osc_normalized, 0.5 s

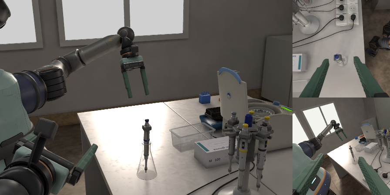R 383 -87 465, -30 95 -7, 87 24 -43, 80. L 201 541 349, 36 -26 -90, -65 -76 -4, 57. Camera 760 -537 733, -42 85 -31, 90 44 -1

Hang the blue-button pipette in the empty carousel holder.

[0.000, 0.000, 0.000, 0.000, 0.000, 0.000, -1.00, 0.052, 0.099, -0.370, 0.075, 0.171, -0.058, -0.43]
